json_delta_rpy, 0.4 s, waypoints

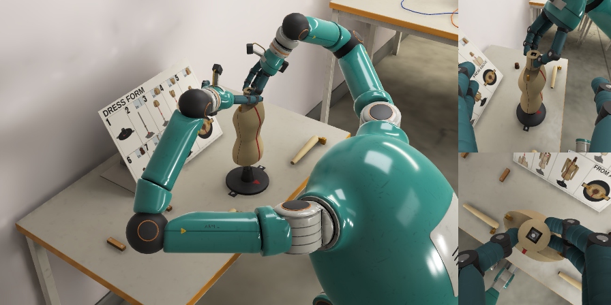R 461 -140 1053, 42 28 -87, 56 -83 0, 26, tips 0 -23 145, 12 19 146, -12 21 146. L 431 0 1130, 19 -90 -39, -98 -20 -1, 126, tips 0 75 145, 12 -74 147, -12 -74 147. Base. Camera -293 1075 1915, 45 -66 -60, -83 -56 0

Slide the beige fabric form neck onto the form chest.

{"right": {"position": {"x": 0.0, "y": 0.0, "z": -17.2}, "grip": 0.09, "thumb": {"thumb_x": 0.0, "thumb_y": 21.4, "thumb_z": -8.4}, "index": {"index_x": 0.0, "index_y": -15.4, "index_z": -6.0}, "middle": {"middle_x": 0.0, "middle_y": -17.9, "middle_z": -6.4}}, "left": {"position": {"x": 0.3, "y": -0.3, "z": -0.2}, "thumb": {"thumb_x": 0.0, "thumb_y": 0.2, "thumb_z": -0.1}, "index": {"index_x": 0.0, "index_y": 0.1, "index_z": 0.1}, "middle": {"middle_x": 0.0, "middle_y": 0.1, "middle_z": 0.1}}}
